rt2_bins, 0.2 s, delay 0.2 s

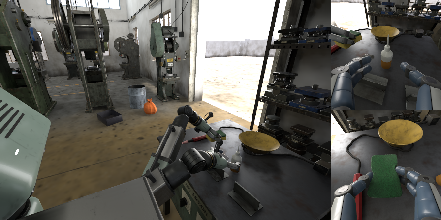R 288 -722 81, -12 -73 -67, -99 17 0, 47, tips 0 -34 145, 12 29 146, -12 31 147. L 89 -620 99, 22 -87 -44, -97 -24 0, 65, tips 0 41 146, 12 -40 147, -12 -40 147. Camera -293 -175 540, 85 -36 -37, -40 -92 -3

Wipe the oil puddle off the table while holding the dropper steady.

0 119 128 125 128 129 103 190 128 128 128 128 128 128 128 128 128 131 118 123 128 128 128 131 128 129 128 128 127 128 128 127 128
